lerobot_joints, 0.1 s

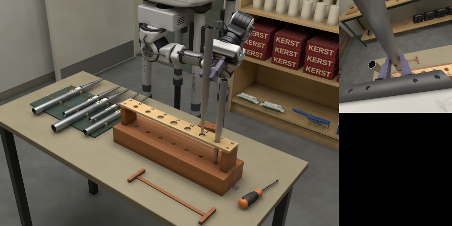R joints -95 88 37 75 86 86 20, 609 521 378, 85 1 -53, 1 -100 0, 24. Torso joints 520. Base. Camera 1604 1139 933, -68 -52 -51, -62 79 1
{"j1.pos": -95.4, "j2.pos": 87.6, "j3.pos": 37.5, "j4.pos": 74.8, "j5.pos": 85.6, "j6.pos": 85.5, "j7.pos": 19.9, "grip.pos": 22, "t1.pos": 519.9, "forward.pos": 0.0, "left.pos": 0.0, "turn_left.pos": 0.0}

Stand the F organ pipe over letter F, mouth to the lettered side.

{"j1.pos": -95.6, "j2.pos": 86.6, "j3.pos": 37.8, "j4.pos": 75.8, "j5.pos": 85.9, "j6.pos": 85.0, "j7.pos": 19.9, "grip.pos": 17, "t1.pos": 519.8, "forward.pos": 0.0, "left.pos": 0.2, "turn_left.pos": 0.0}
